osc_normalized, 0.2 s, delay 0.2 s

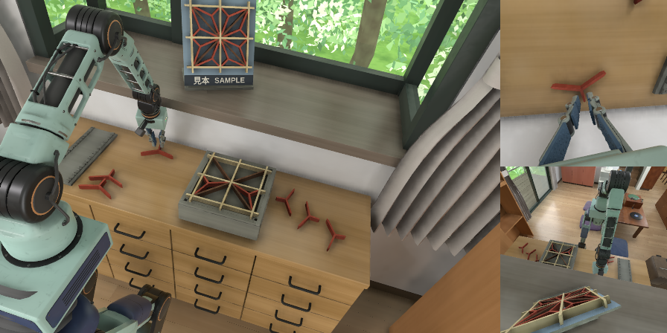R 639 59 52, 26 6 -96, -22 98 0, 18. Base. Camera -269 -451 934, 71 11 -69, 26 -96 12

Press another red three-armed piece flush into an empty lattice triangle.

[0.014, 0.001, -0.046, 0.000, 0.000, 0.000, 0.74, 0.000, 0.000, 0.000]
